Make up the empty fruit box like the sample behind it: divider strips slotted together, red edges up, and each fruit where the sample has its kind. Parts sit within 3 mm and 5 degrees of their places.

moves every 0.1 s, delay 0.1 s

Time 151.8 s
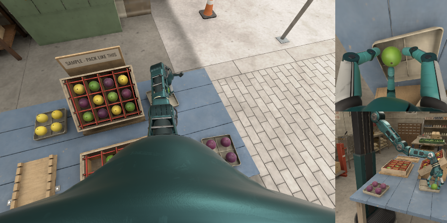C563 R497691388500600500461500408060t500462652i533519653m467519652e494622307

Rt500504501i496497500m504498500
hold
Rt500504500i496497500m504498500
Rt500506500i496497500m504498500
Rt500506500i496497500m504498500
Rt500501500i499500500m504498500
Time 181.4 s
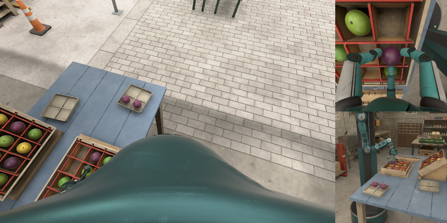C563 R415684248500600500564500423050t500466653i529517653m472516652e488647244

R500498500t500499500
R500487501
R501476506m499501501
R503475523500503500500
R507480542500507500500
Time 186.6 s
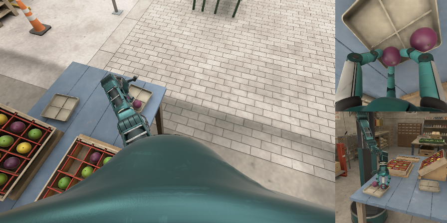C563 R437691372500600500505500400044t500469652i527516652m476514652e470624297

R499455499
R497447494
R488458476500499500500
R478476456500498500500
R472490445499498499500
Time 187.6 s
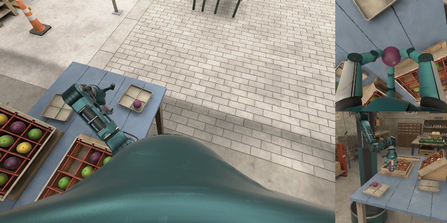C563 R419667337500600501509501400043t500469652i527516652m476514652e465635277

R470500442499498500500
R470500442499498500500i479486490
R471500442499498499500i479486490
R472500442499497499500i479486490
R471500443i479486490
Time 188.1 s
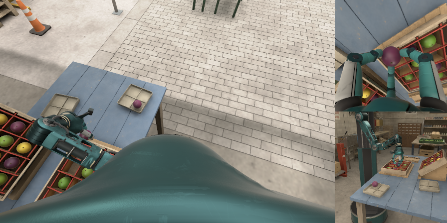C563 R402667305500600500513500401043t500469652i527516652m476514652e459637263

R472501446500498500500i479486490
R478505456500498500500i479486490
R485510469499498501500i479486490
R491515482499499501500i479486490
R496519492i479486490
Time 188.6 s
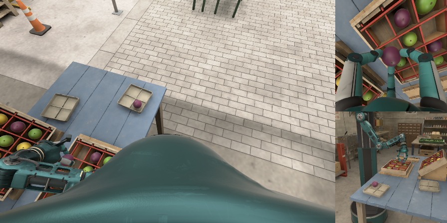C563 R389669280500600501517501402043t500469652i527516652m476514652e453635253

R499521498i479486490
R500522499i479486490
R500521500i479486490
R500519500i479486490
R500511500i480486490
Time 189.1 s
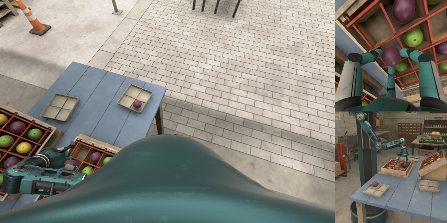C563 R388681277500600500517500402043t500469652i527516652m476514652e455636251

Ri480486490
Ri480486490
Ri480486490
Rt500513496i484489494m514491494
Rt500504499i495496499m505497499
Rt500499500i501500500m499500500
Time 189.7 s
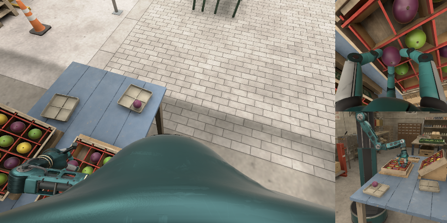C563 R388684277500600500517500402044t500469652i527516652m476514652e455636251

Rt500499500
Rt500499499i501501499m499501499
Rt500498500i501501500m498501500
Ri501501500
Rt500499500m498501500
R500498500m497502500
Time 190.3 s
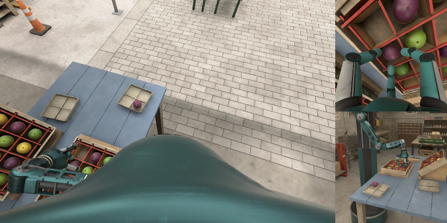C563 R388684277500600500517500402050t500466652i530517653m473516652e455636251

R501487501
R503476504
R514475518500501500500
R525480533500503499500
R533489542500504499500
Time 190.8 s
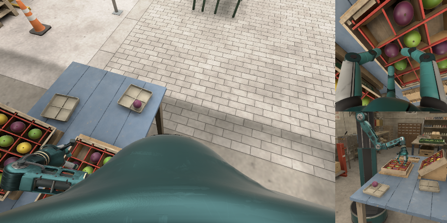C563 R390675281499600500517500401053t500465652i530518653m470517652e456637253

R536497546500504500500
R537500548500504500500
R536500548500504500500
R536500547500504499500
R536500547501504499500
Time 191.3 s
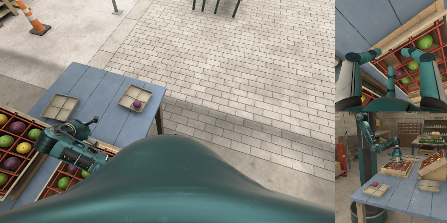C563 R410673305500600499509499400053t500465652i530518653m470517652e466640261

R536501547501504500500
R536500547501504500500
R536500548500504500500
R536500548500505500500
R536500547501505500500
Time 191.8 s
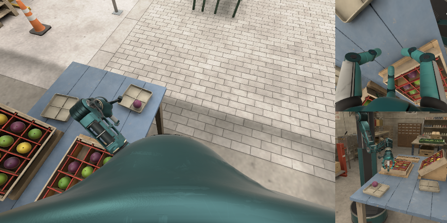C563 R430673331500600499502499400053t500465652i530518653m470517652e473640270

R536499547501504500500
R536500547501504500500
R534501545501504499500
R527508536501503499500
R519516525501502500500
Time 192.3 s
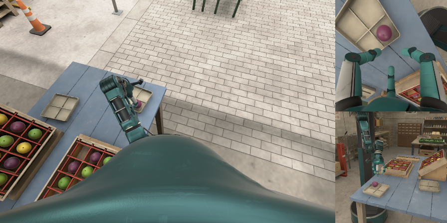C563 R450673356500600499493499400053t500465652i530518653m470517652e478636284

R510521512
R503520504
R500513500
hold
hold
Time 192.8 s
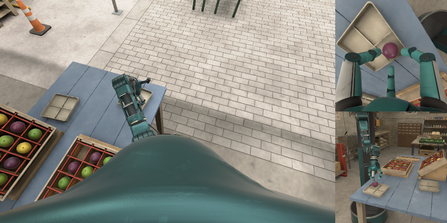C563 R456682364500600500492500400053t500465652i530518653m470517652e480635286

hold
R499510500t500497500i503502500m497502500
R499519501
R499520501
R499516500
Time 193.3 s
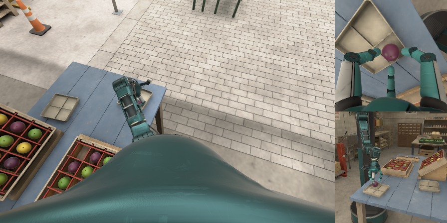C563 R455686364500600500492500400058t500463652i532519653m468519652e480635286

R500510500
hold
hold
hold
Rt500502500i497498500m502499500
Rt500504500i495497500m504498500
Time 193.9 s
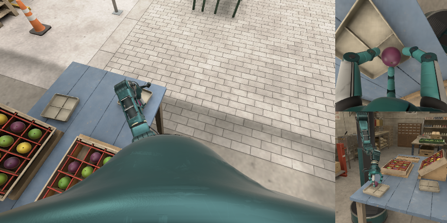C563 R455691364500600500492500400060t500462652i533519653m467519652e480636286

Rt500504500
Rt500504500i495497500m504498500
Rt500504500i495497500m504498500
Rt500504500i495497500m504498500
Rt500499500i500500499m504498500
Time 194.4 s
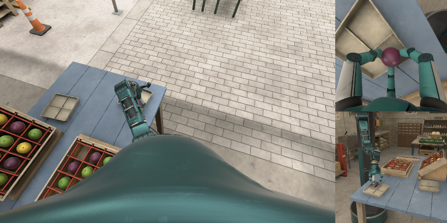C563 R455691364500600500492500400048t500467652i528516653m472516653e480636286

Rt500503499i494496498m505497499
Rt500510497i486492494m512493495
Rt500517494i479487490m519489491
R500498500t500517494i478487490m520488491
R500487500i479488490m519489491
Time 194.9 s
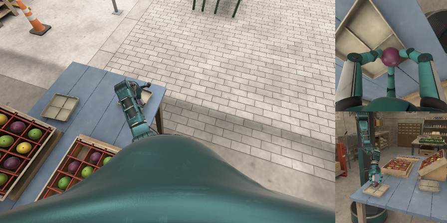C563 R455691364500600500492500400044t500469652i526515652m474515652e480636286

R500473500i480488491
R499458499i480488491
R497449495i480488491
R490457479500495500500
R481473460499490500500
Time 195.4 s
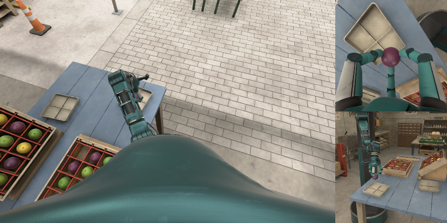C563 R454671362500600501493501400043t500469652i526515652m474515652e479635287

R475488448499488499500
R473497444499487499500
R473500443499486500500
R473501443499486500500
R473501443499487500500
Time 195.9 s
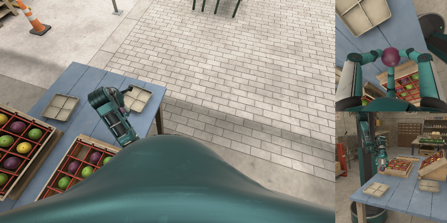C563 R440667334500600501516501401043t500469652i526515652m474515652e478641272

R473501443499487500500
R473501443499486500500
R472500443499486500500
R472500443499487500500
R473501443499487500500
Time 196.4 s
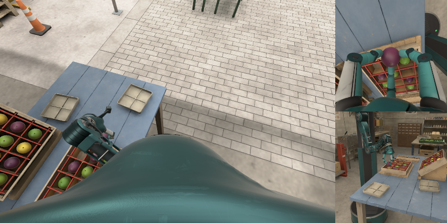C563 R425667303501600501541501409043t500469652i526515652m474515652e479645258

R473501443499487500500
R473500443499487501500i481487491m518489492
R472500443499486501500i481487491m518489492
R472501443499486500500i481487491m518489492
R473501443499487500500i481487491m518489492
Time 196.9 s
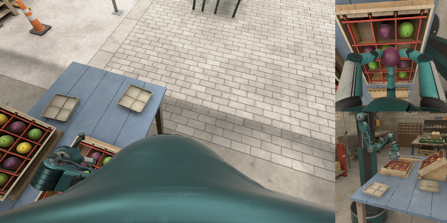C563 R409667272500600501562501422043t500469652i526515652m474515652e476645250

R473500443499487500500i481487491m518489492
R473500444499487500500i481487491m518488491
R474501448499487500500i481487491
R480506460499490501500i481487491m518488492
R487511473499493501500i481487491m518488492
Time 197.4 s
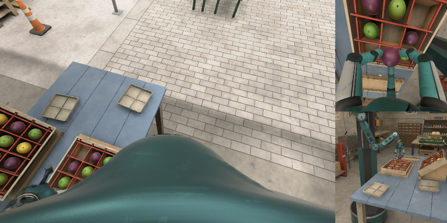C563 R395668243501600501579500439043t500469652i526515652m474515652e467642241

R493516485i481487491m518488492
R497519493i481487491m518488492
R500521498i481487491m518488492
R500521500i481487491m518488492
R500520500i481487491m518488492
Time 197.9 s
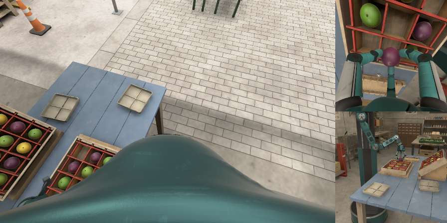C563 R392677237500600500582500442043t500469652i526515652m474515652e467642239

R500518500t500516494i481487492m518488492
R500511500i481487492m518488492
Ri481487492m518488492
Ri481486491m518488492
Ri481486491m518488492
R501500501t500512496i486489494m514491494
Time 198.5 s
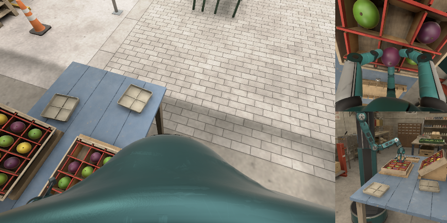C563 R392684237500600500582500442043t500469652i526515652m474515652e469643239

Rt500504499i495496499m505497499
R501500501t500499500i501500500m499500500
Rt500499500
Rt500498500i501501500m499501500
Rt500498500i501501500m499501500
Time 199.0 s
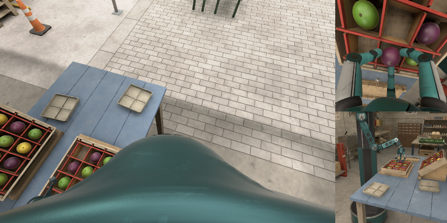C563 R392684237500600500582500442048t500467652i528516653m472516652e469643239

hold
Ri501501499
R500497500i502501499m499501500
R500486501m498501500
R503475503
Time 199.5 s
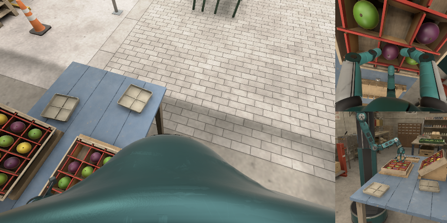C563 R392683237500600500582500442051t500465652i529517652m471517652e469643239

R515475515500504500500
R527481527500508500500
R528490528500508499500
R522497522500506499500
R512500512
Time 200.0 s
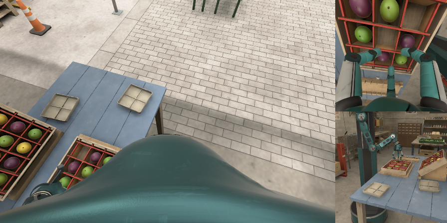C563 R402673247500600500576500435053t500465652i530517652m470518652e474644242

hold
hold
hold
B499500501
B495500506
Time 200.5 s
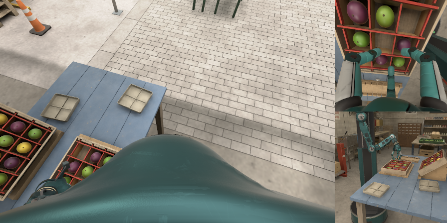C563 R404673249500600500575500434053t500465652i530517652m470518652e476645243

B487500517
B476499530
R499500496 B466499542
B458498550
R500499496 B452497559
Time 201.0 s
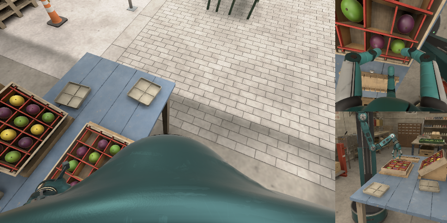C563 R404673249500600500575500434053t500465652i530517652m470518652e477645245

R501499498 B446497566
B442496570
B440496575
B439496575
B440496573
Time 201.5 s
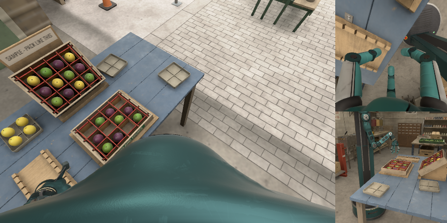C563 R404673249500600500575500434053t500465652i530517652m470518652e477645247

B442496572
B446496566
B452497558
B459498549
B467498539
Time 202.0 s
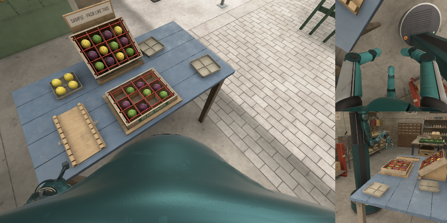C562 R404673249500600500575500434053t500465652i530517652m470518652e476645247

B476499529
B486499516
R501500504 B496499507
B506499508
B514499518
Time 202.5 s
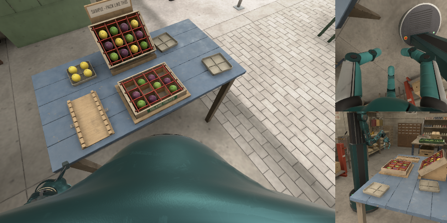C562 R404673250500600500575500434053t500465652i530517652m470518652e476645244

B522500531
R499500500 B529500542
B536501551
B542502560
B548503567
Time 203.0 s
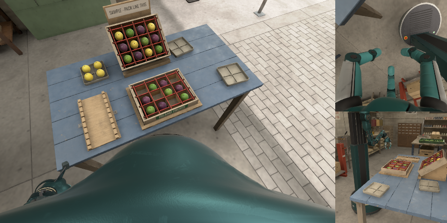C562 R404673249500600500575500434053t500465652i530517652m470518652e476645242

B553503572
B557504577
B560505581
R499501500 B562505582
B562505581
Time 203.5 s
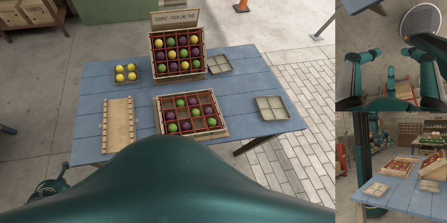C563 R404672249500600500575500434053t500465652i530517652m470518652e476645240

B561506581
B560506578
B557505572
B553504566
B549504561
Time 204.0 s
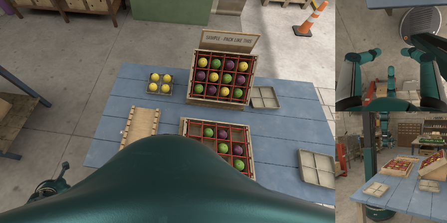C563 R404673248500600500575500434053t500465652i530517652m470518652e476645240

B544503554
B537503544
B529502535
R500500499 B521502525
B514502516
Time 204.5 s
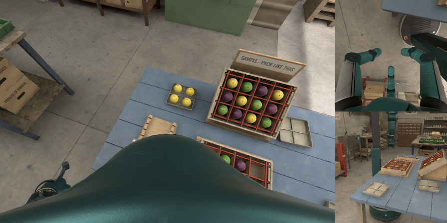C563 R404673248500600500575500434053t500465652i530517652m470518652e476645241

R501499499
hold
hold
hold
hold
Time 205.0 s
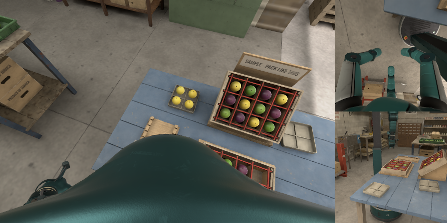C562 R404673249500600500575500434053t500465652i530517652m470518652e476645243

hold
hold
hold
R500500499
hold
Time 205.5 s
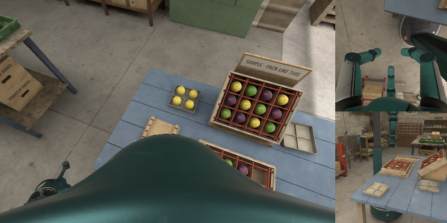C563 R404673249500600500575500434053t500465652i530517652m470518652e476645243

R501500502t500497500i502501500m498501500 B500500500
R509500511500503500500i503502500m497502500
R519500523500507500500t500497500
R529500535500510500500
R536500544500512500500
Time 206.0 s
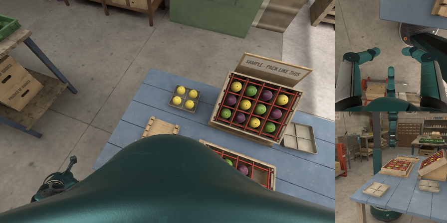C563 R410673256500600500570500428059t500462652i533519652m467519652e480646244

R539500548500513500500
R540500549500513500500
R539500549501513499500
R539500548501514499500
R539500548501514499500
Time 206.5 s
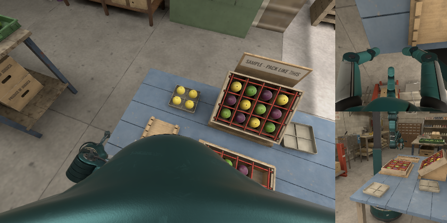C563 R432673282500600499550499413060t500462652i533519652m467519652e493648247

R539500549501513499500
R539500550501513500500
R540500549501514500500
R539500549501514499500
R539500550501513499500
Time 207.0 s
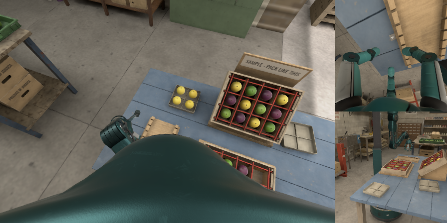C563 R454673308499600499526499403060t500462652i533519652m467519652e496648247

R539500550501513499500
R539500550501514499500
R539500550501514499500
R540500550501513499500
R540500550501513499500
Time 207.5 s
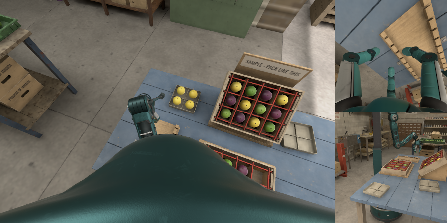C563 R476673334499600499500499400060t500462652i533519652m467519652e493646260

R539499550501514499500
R539499551501514499500
R539499551501513499500
R539499550501513500500
R539499550501514500500
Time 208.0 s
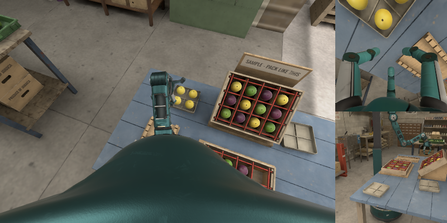C563 R499673361500600499475499403060t500462652i533519652m467519652e496640281

R539499550501514499500
R538500549501513499500
R532506541502511499500
R523514530502508499500
R512520517501505500500
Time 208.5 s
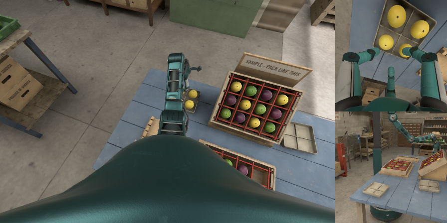C563 R519675384500600499453499412060t500462652i533519652m467519652e503625303

R504521508
R500514502
hold
hold
hold
